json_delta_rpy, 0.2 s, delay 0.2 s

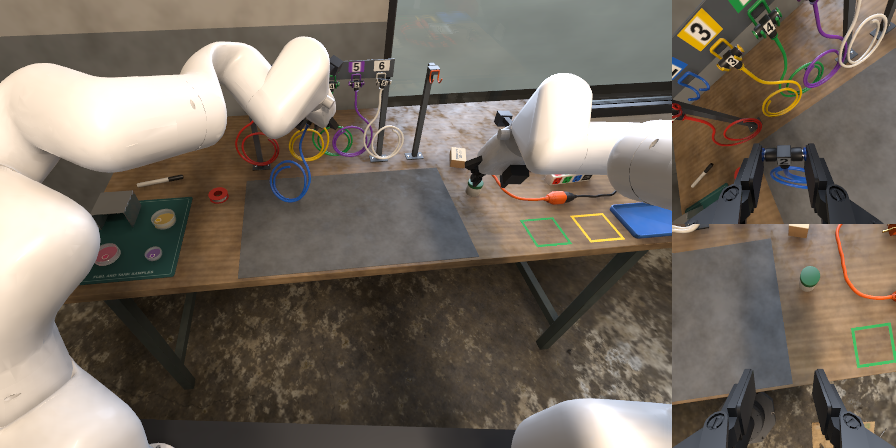R 590 -321 203, 41 0 -91, -1 -100 -1, 54. L 694 77 283, 68 6 -73, -35 -85 -39, 39. Camera -23 2 704, 68 2 -73, 3 -100 0

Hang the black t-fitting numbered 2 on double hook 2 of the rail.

{"left": {"position": {"x": 30.8, "y": 29.0, "z": 7.9}, "rotation": {"roll": -9.2, "pitch": -4.8, "yaw": 8.7}, "grip": 0.33}}
